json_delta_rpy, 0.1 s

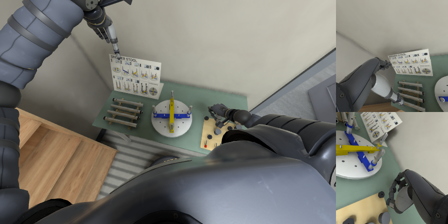R 320 -408 156, 8 -4 -100, 99 11 7, 6, tips 18 33 106, 18 63 107, 6 45 62, -10 43 56, -22 42 51. L 603 24 540, 0 0 -100, -100 0 0, 96, tips 15 12 123, 21 -106 124, 4 -106 125, -13 -107 122, -28 -104 102. Base. Head -20 62. Camera 110 -22 820, 44 -16 -88, -34 -94 0

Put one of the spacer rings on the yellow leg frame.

{"right": {"position": {"x": 6.5, "y": 21.9, "z": 5.7}, "rotation": {"roll": -0.2, "pitch": 0.2, "yaw": 3.8}, "grip": 0.00}}
